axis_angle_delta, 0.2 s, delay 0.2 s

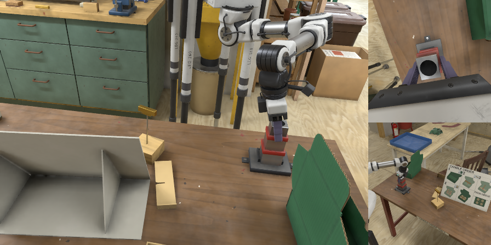R 793 -87 125, 10 24 -97, 92 -38 0, 51. Base. Camera 1378 -547 609, -79 24 -56, 26 96 5

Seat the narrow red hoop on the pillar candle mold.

position: 0.0 0.0 -0.1; rotation: -0.90 -0.43 -0.02 0.1; gripper: 7.0
